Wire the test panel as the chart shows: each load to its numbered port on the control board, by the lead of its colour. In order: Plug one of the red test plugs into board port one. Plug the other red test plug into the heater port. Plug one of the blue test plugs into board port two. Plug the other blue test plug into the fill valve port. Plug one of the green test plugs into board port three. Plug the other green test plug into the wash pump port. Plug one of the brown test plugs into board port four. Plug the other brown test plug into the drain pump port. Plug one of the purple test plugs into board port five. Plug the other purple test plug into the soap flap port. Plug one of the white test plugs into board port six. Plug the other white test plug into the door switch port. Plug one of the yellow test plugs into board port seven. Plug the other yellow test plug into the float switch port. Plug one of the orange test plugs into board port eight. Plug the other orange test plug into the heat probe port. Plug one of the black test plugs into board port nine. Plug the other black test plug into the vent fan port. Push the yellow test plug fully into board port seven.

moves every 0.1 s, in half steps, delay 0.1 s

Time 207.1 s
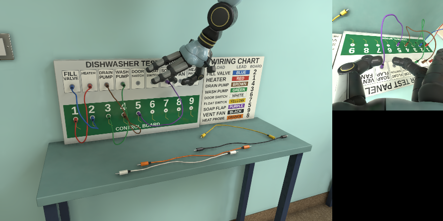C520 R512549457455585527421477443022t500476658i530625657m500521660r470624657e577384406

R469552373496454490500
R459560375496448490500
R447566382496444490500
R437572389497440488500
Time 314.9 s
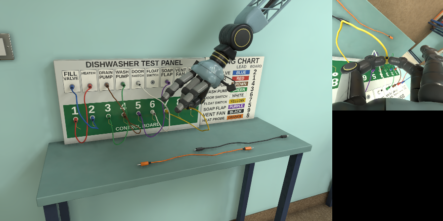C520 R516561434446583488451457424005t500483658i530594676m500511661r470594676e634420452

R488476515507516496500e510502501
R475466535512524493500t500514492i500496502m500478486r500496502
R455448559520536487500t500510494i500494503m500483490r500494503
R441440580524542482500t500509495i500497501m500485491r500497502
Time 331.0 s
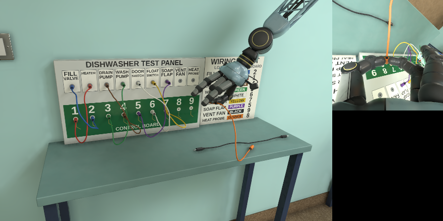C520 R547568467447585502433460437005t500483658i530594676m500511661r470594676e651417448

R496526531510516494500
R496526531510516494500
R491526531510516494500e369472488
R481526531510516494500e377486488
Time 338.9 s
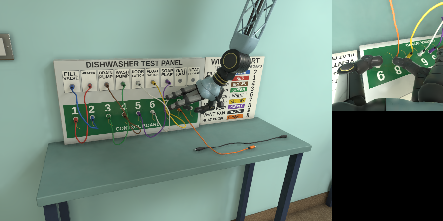C520 R534582484449580531416462461023t500476658i530624657m500522660r470623659e602416447

R609504497493528504500r500502498
R608512484492542495500
R588516468494552490500
R569518456493558485500
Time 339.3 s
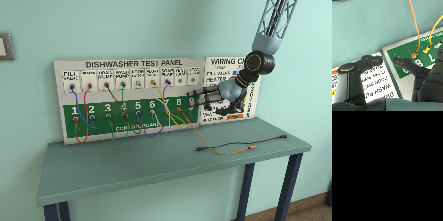C520 R555584481460582540409461488023t500476658i530624657m500522660r470625657e604413446

R563518453489562483500
R561518450488566484500
R560520446485568484500
R561522440483570485500e400498454
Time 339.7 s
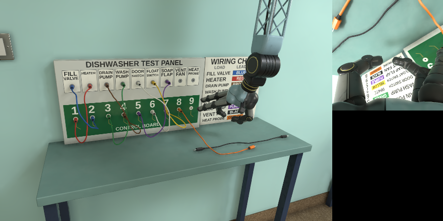C520 R570589471488589544410471533023t500476658i530624657m500522660r470625657e584411438

R563522439480574487500e411502457
R563524442479572489500e422508462
R552524448481564493500
R540524458485550495500
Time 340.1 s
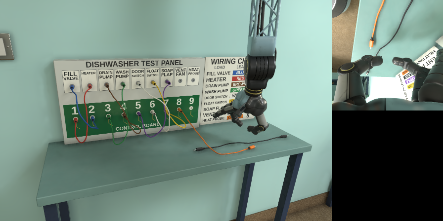C520 R583594459513594530437484576023t500476658i530624657m500522660r470625657e572412432

R528520473489536497500
R518518484492524498500
R511514491
R503508493497504499500
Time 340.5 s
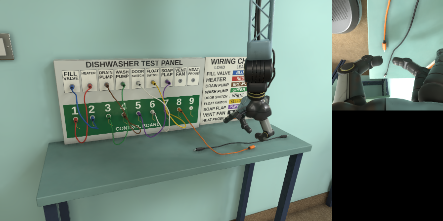C520 R588597455519596522452489587023t500476658i530624657m500522660r470625657e567416432

R501502497500502500500
hold
hold
R497510499501500494500
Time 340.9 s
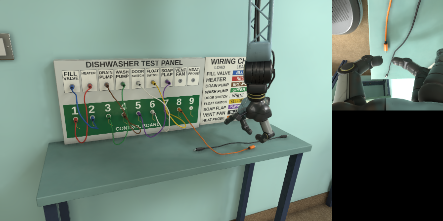C520 R588598455519596522453489588023t500476658i530624657m500522660r470625657e567416432

R493518497504500488500
R490524495505500482500e397546454
R490524495506500480500e389554440
R492526495508500479500
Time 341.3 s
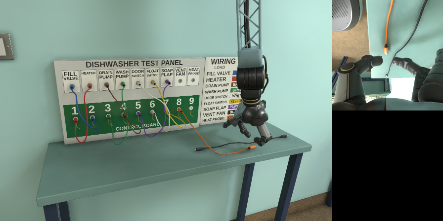C520 R587602454529592525452492587023t500476658i530624657m500522660r470625657e549424424

R491528496509498480500e389570426
R489532497509498480500e408570437
R494532499507500484500e435560456
R499526498e468542483
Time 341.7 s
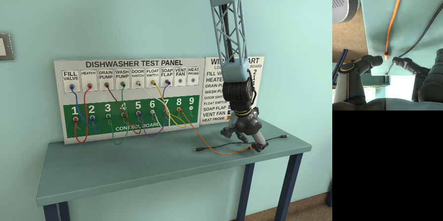C520 R586608454541587529451494587023t500476658i530624657m500522660r470625657e531438411

R497518499t500503500m500496500e491520501
R500512500t500505500m500495500e498512504
R500510500m500495500
Rm500495500
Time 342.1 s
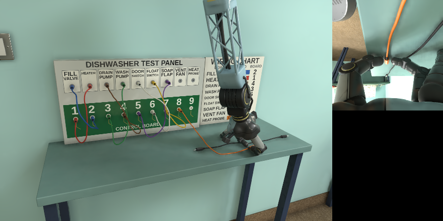C520 R586610454542586530451494587015t500480657i530625656m500518660r470625657e530440411

R498508501t500502501m500495500
Rm500495500
Rt500502502m500495500
Rt500503502m500498500
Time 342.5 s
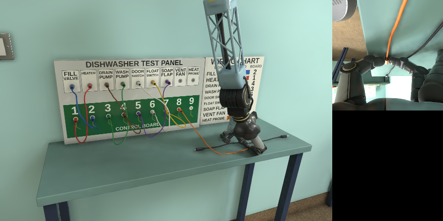C520 R586610453541586530451494587008t500481657i530625656m500513661r470625657e530440412

Rt500501500i500498502m500495497r500499501
Ri500496504r500497503
Rt500501500i500495505m500493497r500495504
Rt500502500i500493506m500494497r500497503
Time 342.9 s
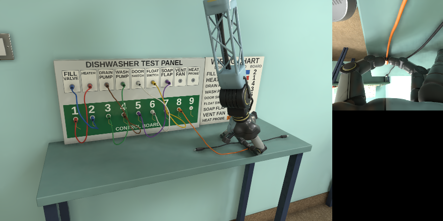C520 R586610454541586530451493587007t500482656i530625657m500511660r470622660e530440412

R498504501i500495504m500495498r500498502
R500498500i500497503r500497502
R502490499i500495504r500499500
R503478498
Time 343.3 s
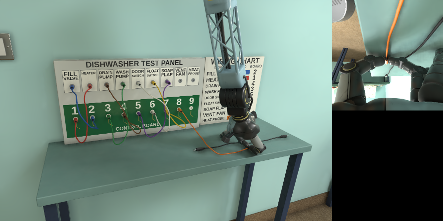C520 R585609454541586530451493587006t500482657i530621660m500511660r470616665e530439411

R503462498t500503499m500495498
R502446499i500497502r500505496
R500450500t500504499i500497503r500504496
R502474499i500497503r500504497
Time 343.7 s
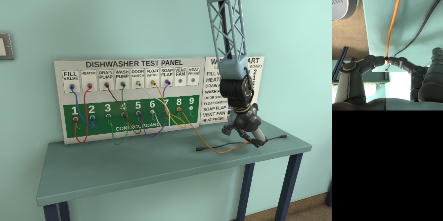C520 R585600454541586530451493587006t500482657i530617663m500511661r470615665e531430407

Ri500496502m500494497r500503498
Rt500504498i500501499m500493497r500502498
Rt500505498i500500499m500492496r500499500
Rt500506497i500495503r500497502
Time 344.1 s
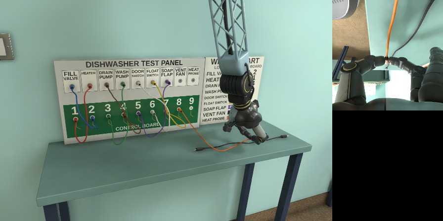C520 R586599454541586530451494587006t500482658i530615665m500511661r470616664e531430407

Ri500493505m500491495r500493505
R500500500500498500500t500507497i500493505m500490495r500492505
R498494504500494500500t500507496i500493504m500489494r500493505
R495488508501490502500m500488493r500493504
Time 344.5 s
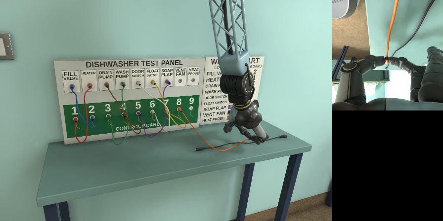C520 R586599454541586531449494586005t500483658i530606670m500511661r470608669e531430406

R491478513501482502500t500508496i500495503m500487493r500493504
R488472519501474502500t500508495i500495503m500486492e553454535
R484462527502466503500t500509495i500495503r500495503e580438551
R482454535502460506500m500485492r500496502
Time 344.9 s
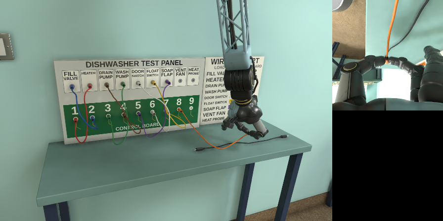C520 R583593458533586538435492575005t500483658i530600674m500511661r470601673e540421412

R476446537503454508500t500510494i500499500m500484491r500498501
R471440540503446508500i500502499m500484490r500501499
R471434544501440509500t500511494i500504498m500483490r500503498
R472434546500442507500t500511493i500504498m500482489r500504498
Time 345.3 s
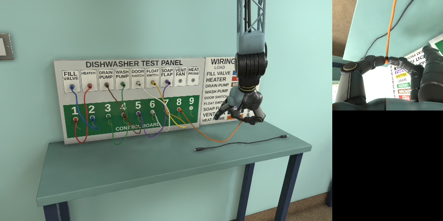C520 R576581466512587547412488546005t500483658i530601674m500511661r470600673e560406418

R476438544500446507500t500512493i500503498
R475444539498448508500m500481488r500502499
R479446537498450508500e625450523
R482452535497456507500t500513492m500480487e616460519
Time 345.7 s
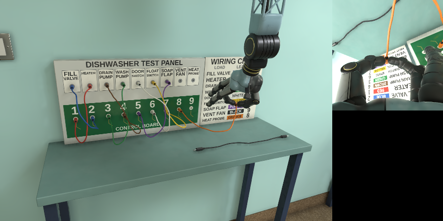C520 R570569475490588547402483510005t500483658i530604672m500511661r470604672e582394422

R481456531497460507500i500499501m500479486r500499500e607468516
R479458530497462507500
R480460529497462507500t500514491i500497501m500478485r500498501
R476464525496464505500e587488511
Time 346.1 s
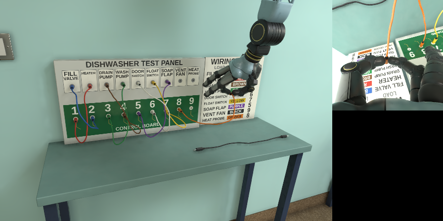C520 R565560481474588541404480482005t500483658i530602673m500511661r470602672e601388424

R467466523496468505500t500515490i500498501m500477484r500497502e576494511
R461470520496470505500e579500516
R452472518496470505500t500516490i500498501m500475483r500497501e576510523
R436478514495472503500e559518526
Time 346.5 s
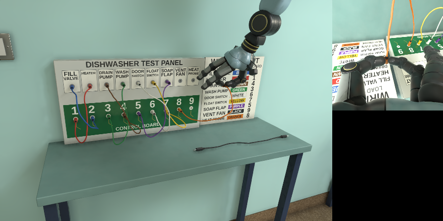C520 R557553485464588532411477461005t500483658i530600674m500511661r470599674e615388426

R420488508497480502500t500517489i500497502m500474482r500498501e520522525
R413502501e473520517
R424508496t500516489i500496502m500475483r500497502e449516509
R442508499t500512492i500495502m500480487r500494503e452510502
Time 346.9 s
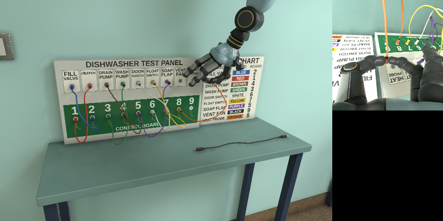C520 R540553486461588527415476454005t500483658i530597676m500511662r470597675e612391429

R465506501m500481488r500496502e468508501
R481504503t500508494i500497501m500486492r500497501e481506503
R489502502i500499500r500499500e492504503
Rr500501500e497502502
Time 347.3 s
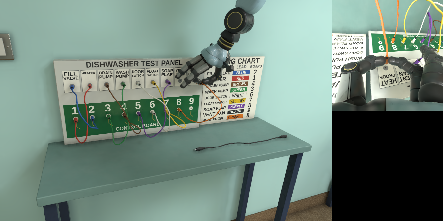C520 R535553486461588527414476454005t500483658i530593677m500511662r470592677e607392430

Ri500501500r500502499
hold
hold
R500498504501500502500
R500496512505500504500e493500497
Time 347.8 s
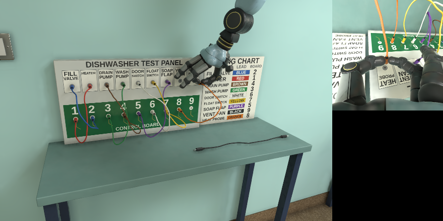C520 R534553486460588527415476454005t500483658i530594677m500511662r470594676e607393430

R501496516505500504500e488500496
R497498514504500502500e492502498
R495500515503502501500e495504503
R494502513
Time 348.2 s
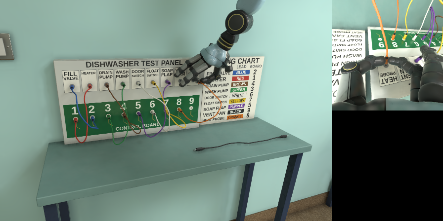C520 R534553489459586530415475454005t500483658i530594677m500511662r470594676e606393430

R495502510
R497500507
R497498507
R494498506
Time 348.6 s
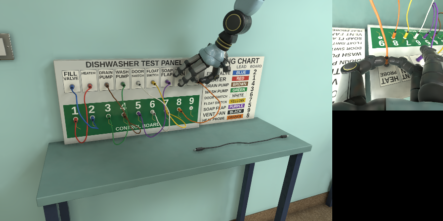C520 R533553491459586530415475454005t500483658i530594677m500511662r470594676e606394431

R493498507
R491498508t500510494i500501499m500484491
R492498510t500512493m500482489
R492498510t500514492m500479487
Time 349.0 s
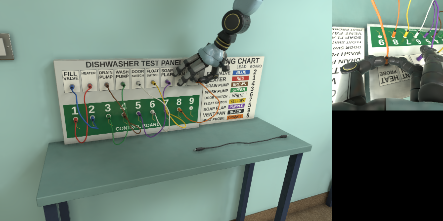C520 R532553492459586530415475454005t500483657i530594676m500511662r470594676e605394431

Rt500515490m500477484
Rt500517489m500474482
Rm500473481
hold
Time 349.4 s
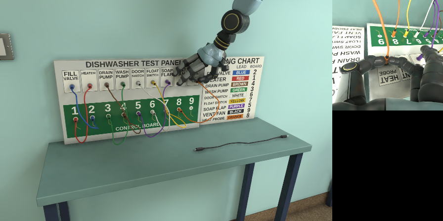C520 R532553492459586530415476454005t500483657i530595676m500511662r470594676e605394431

Rm500474482
Rt500508495m500487492
R497500502t500499500m500499500
R497500499501500502500m500501500
R498502494t500499500
R503506486503500501500t500499500m500502500
R505510478504500502500t500501500i500508496m500497498r500508496
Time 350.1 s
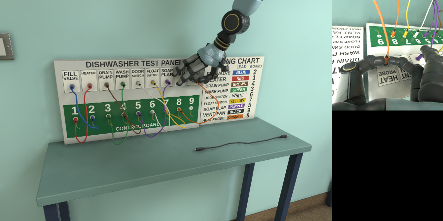C520 R532553491458585531415475453007t500482657i530595676m500512662r470594676e604394430

R504512476i500530481r500531481
R505512485503500501500t500505498i500525484m500492495r500526484
R501508494i500513492m500493496r500513491
Rt500504498i500499501m500494496r500499501
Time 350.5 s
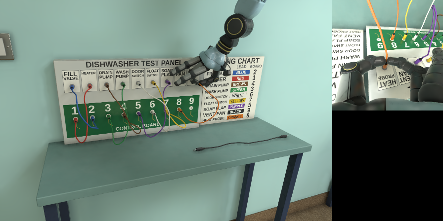C520 R532556488457584533415475453000t500484657i530620661m500507659r470620661e600394429

R500500500i500495504m500494497r500495503
R499498503t500504499i500496503r500495504
R499498506i500496503m500493497r500496503
R498496508t500505498i500496503m500492496r500497502
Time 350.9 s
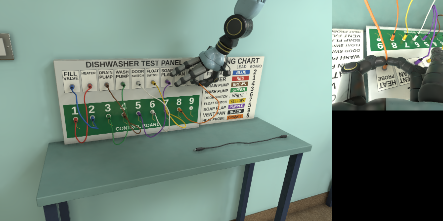C520 R532556488458585533415476453000t500485657i530615665m500507659r470614665e600394429

R496494512t500505498m500491496r500497502
R495494518t500506498m500490495
R494496520i500498501r500498501
R493496523t500506497m500489494r500498501
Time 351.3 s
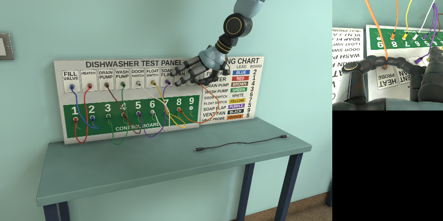C520 R532555490458584533415476453000t500485657i530612667m500507659r470611667e601394430

R496496519t500507497i500498501m500488494r500498501
R496496517501500502500i500498501m500487493r500498501
Rt500508496i500497502r500498502
Rm500486492r500498502
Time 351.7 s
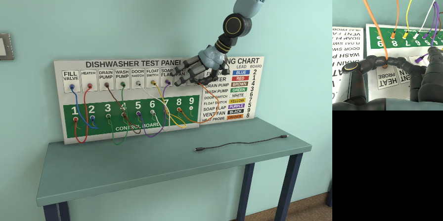C520 R532555490457584533415475453000t500486657i530609668m500507659r470609668e601394430

hold
R496498512t500509495i500498501m500484491r500497501
R499502506i500497501r500498501
R498502501t500510495i500497502m500483490r500498501
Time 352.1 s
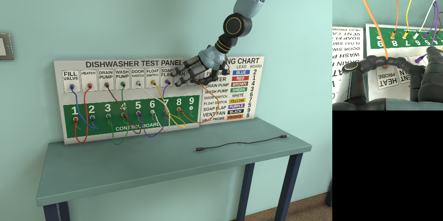C520 R532555490457584533415475453000t500486657i530606670m500507659r470606671e601394430

R500502500m500483490r500498501
R502500499t500508496i500501500m500486492r500501500
R502500499t500500499i500510494m500499497r500510494
Rt500492502i500516489m500512501r500517488
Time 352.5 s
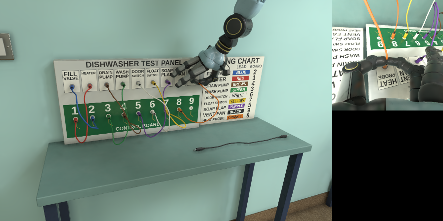C520 R532555490457584533415475453000t500486657i530608670m500507659r470608669e601394430

Rt500490502i500514489m500515501r500515489
R501498497t500490501i500510492m500515501r500511491
R499498498t500495500i500506495m500507501
hold
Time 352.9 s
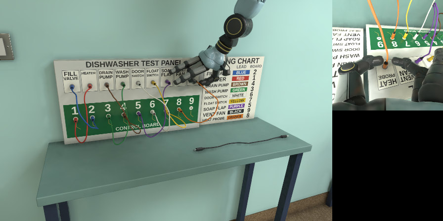C520 R532555489457584533415475453023t500476658i530624658m500523660r470624658e601394429

Rm500499500
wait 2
R503496498
R506492494
R518484491
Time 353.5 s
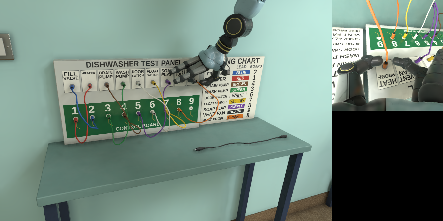C520 R532555489457584533415475453023t500476658i530625657m500522660r470623658e601394429

R533478489
R555476489
R576476490
R583486481499494498500
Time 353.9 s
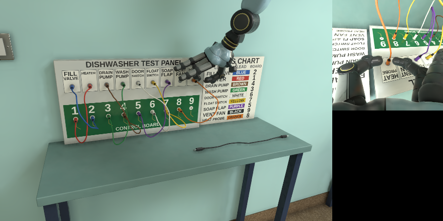C520 R541550487457584533415476453023t500476658i530625657m500522660r470623658e611388426

R580500469498486497500
R562518452498476497500
R541536429497464495500
R517554407495450492500
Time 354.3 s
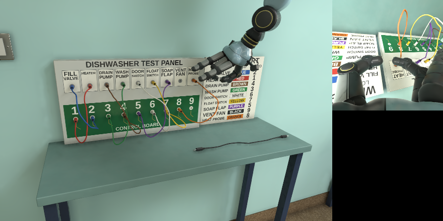C520 R556551479455585527422477442023t500476658i530625657m500522660r470623658e628389428

R493568388495440489500
R479578381497434488500
R469582375499430487500
R469580380499432487500
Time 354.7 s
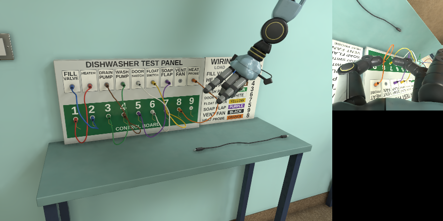C520 R555563458455589508447481417023t500476658i530625657m500522660r470623658e632396435

R471576386500434488500
R469574399501436487500
R462572420504438488500e422562537
R455568451504442488500e451578545
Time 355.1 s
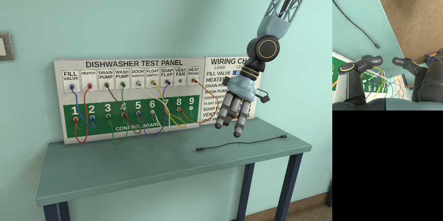C520 R549581432465593487497485401023t500476658i530625657m500522660r470623658e614411446

R453560485504450491500e500596557
R454550517503462493500e532602558
R457538544504474495500e538594549
R462528552503484498500
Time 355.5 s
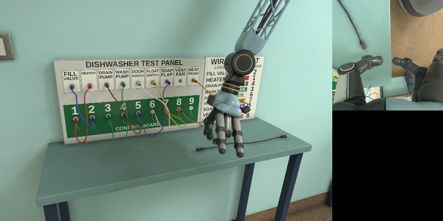C520 R539593431476595480529488405023t500476658i530625657m500522660r470623658e618431458

R474520545502492499500
R485514533
R489506521501498502500
R495504510
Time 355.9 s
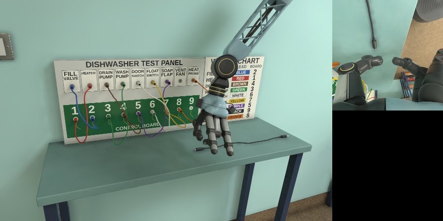C520 R534597439478595480535488407023t500476658i530625657m500522660r470623658e621440461

R499502506
hold
hold
hold
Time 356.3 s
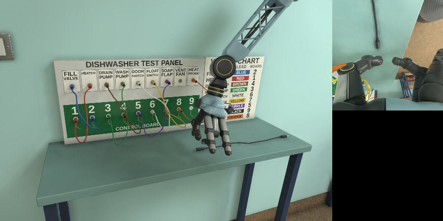C520 R534597440478595480535488407023t500476658i530625657m500522660r470623658e621441461

R502508506500502504500
R506516513497502511500
R512530523495502522500
R516540530495504529500
